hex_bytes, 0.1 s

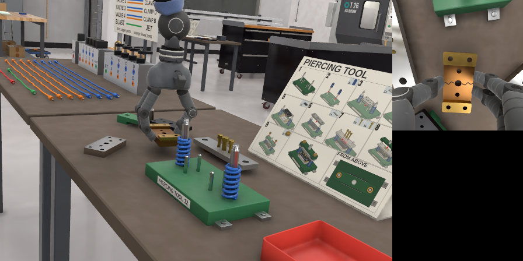R -49 305 1072, 0 100 0, -93 0 -36, 49, tips 0 -35 176, 15 37 178, -15 36 178. Base. Camera 360, 3 27 96, 99 -10 0

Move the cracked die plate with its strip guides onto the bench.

7FA7FA869800800800C61800800800800800800800800800800800800
